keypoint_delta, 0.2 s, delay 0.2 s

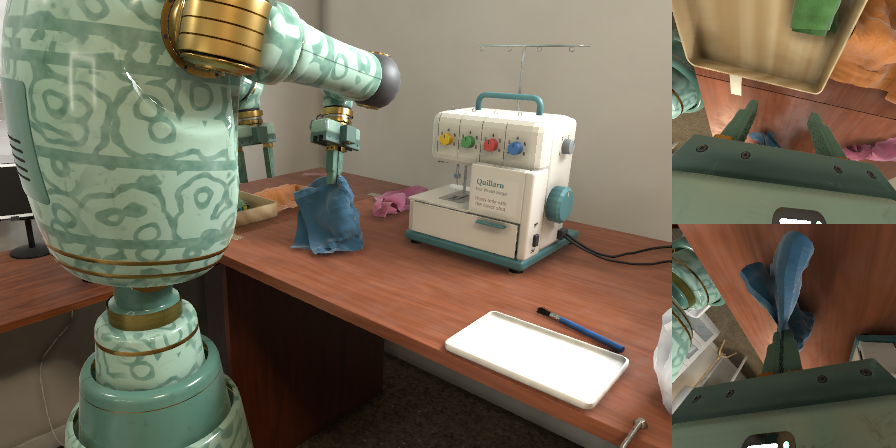R -5 273 1155, -6 92 -39, 66 32 68, 2. L -189 296 1296, 12 98 -13, 70 0 72, 70. Base. Camera 416, 0 31 95, 100 0 0

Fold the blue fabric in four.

R527531512495509520502508527 L500500500
